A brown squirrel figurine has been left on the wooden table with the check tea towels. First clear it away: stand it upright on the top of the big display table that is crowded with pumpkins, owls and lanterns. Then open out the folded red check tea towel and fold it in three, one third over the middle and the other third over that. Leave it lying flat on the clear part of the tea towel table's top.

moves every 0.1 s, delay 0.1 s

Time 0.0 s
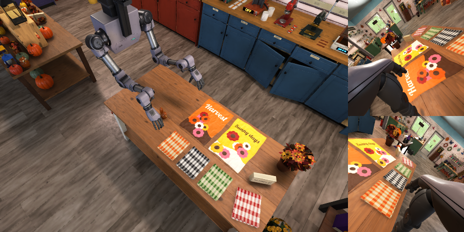C556 R469799439500600500572500431096t515488623i526605624m505606625r484606622l460602603e404773516 L547803534500600500428500569096t515512623i526395624m505394625r484394622l460398603e467779595

hold
R499501501500498500500t500503501i500497501m500496500r500496500l501497501
R498504503500495500500t500505501i500495501m500495500r500495500l501497502
R496508507500492500500m500495500r500495500
R494511510500488500500t500504501i500496500m500495500r500496500
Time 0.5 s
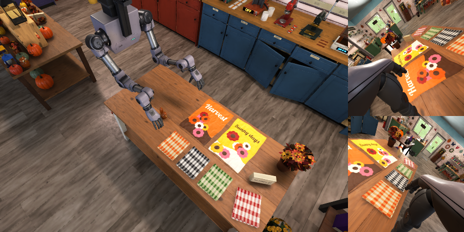C556 R469801440500600500575500434095t515492624i525601626m505602625r484602622l461599604e404774516 L547803534500600500428500569096t515512623i526395624m505394625r484394622l460398603e467779595

R493512512500484500500t500506501i500498500m500499500l501497501
R492514512500482500500t500514502i500494501m500497500
R492515513500481500500t500502500i500499500m500499500l500500501
R492515514501482500500t500506501i500495501m500496500l500500501
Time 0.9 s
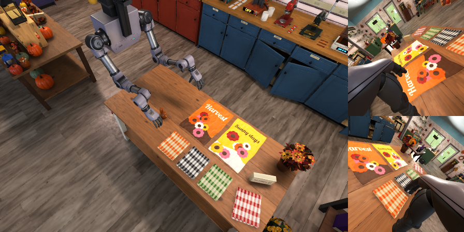C556 R466806445500600500588500453081t515502626i525596626m505599625r485599622l462596606e398776517 L547803534500600500428500569096t515512623i526395624m505394625r484394622l460398603e467779595

R492515514501481500500t500493498i500502499m500501500
R492515513500481500500t500495499m500501500
R492515513500482499500t500494499
R491515513501482500500
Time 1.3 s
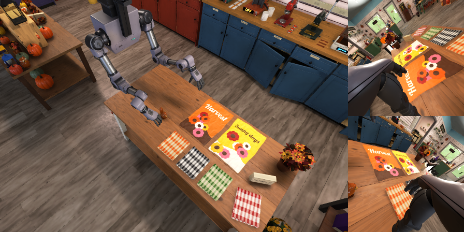C556 R462812451500600499598500479086t515497625i525597625m505598625r485599622l462596606e392778517 L547803534500600500428500569096t515512623i526395624m505394625r484394622l460398603e467779595

R491516514501482500500
R492515513500481500500
R492515514500482500500
R492515513500481500500
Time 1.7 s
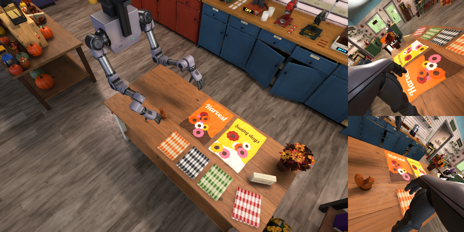C556 R459819457500600500600500507088t515495625i525598625m505599625r485599622l462596606e387780515 L547803534500600500428500569096t515512623i526395624m505394625r484394622l460398603e467779595

R492515513501482500500
R492515513501482500500
R492515514500482500500
R492515514500481500500
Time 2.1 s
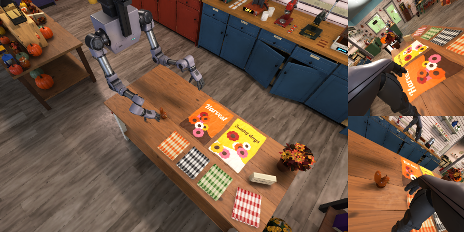C556 R455826463500600500593500536088t515495625i525598625m505599625r485599622l462596606e384780514 L547803534500600500428500569096t515512623i526395624m505394625r484394622l460398603e467779595

R492515513500481500500
R492515512500482500500
R493514512500483500500
R494512511500486500500
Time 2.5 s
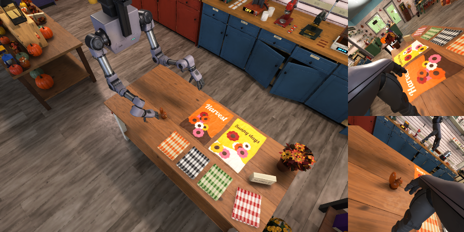C556 R452832468500600500582500557088t515495625i525598625m505599625r485599622l462596606e384780514 L547803534500600500428500569096t515512623i526395624m505394625r484394622l460398603e467779595

R495509508501489500500
R497505505501493501500
R499502502500497501500
R500501501
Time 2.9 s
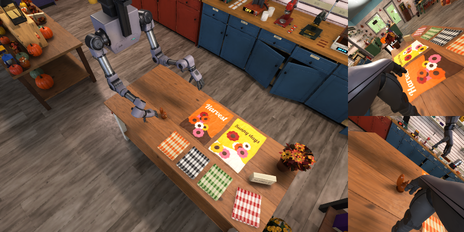C556 R450835471500600500573500568088t515495625i525598625m505599625r485599622l462596606e386780514 L547803534500600500428500569096t515512623i526395624m505394625r484394622l460398603e467779595

R499501501500500500500
hold
hold
B500505500
B501516500
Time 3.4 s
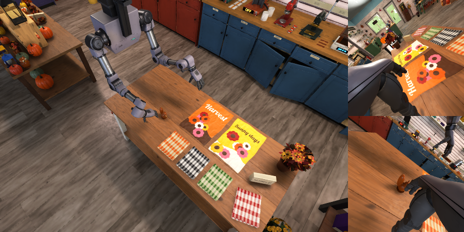C556 R450835471500600500573500569088t515495625i525598625m505599625r485599622l462596606e386780514 L547803534500600500428500569096t515512623i526395624m505394625r484394622l460398603e467779595

B502532500
B503546501
B503554501
B503557500
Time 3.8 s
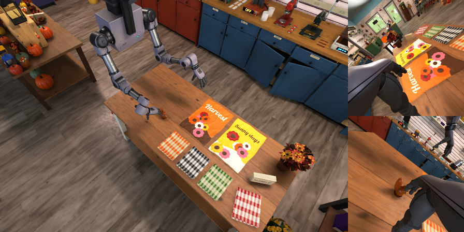C556 R459835479500600500573500569088t515495625i525598625m505599625r485599622l462596606e394780522 L556803542500600500428500569096t515512623i526395624m505394625r484394622l460398603e476779603

B503555500
B503548500
B502536501
B501519500
